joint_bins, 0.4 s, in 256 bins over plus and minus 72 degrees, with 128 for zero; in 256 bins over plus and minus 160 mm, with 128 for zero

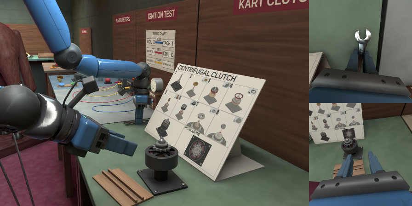R joints -7 -4 99 50 -55 120, 529 -25 1006, 54 69 -48, 79 -62 0, 44. L joints 51 16 68 -2 -87 -23, 346 557 856, -6 -3 -100, -48 88 0, 19. Torso joints 826. Base. Camera 744 -508 1234, -28 93 -25, 96 30 2

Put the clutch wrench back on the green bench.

128 128 128 128 128 128 120 128 128 126 128 130 128 91 128 128 128 128
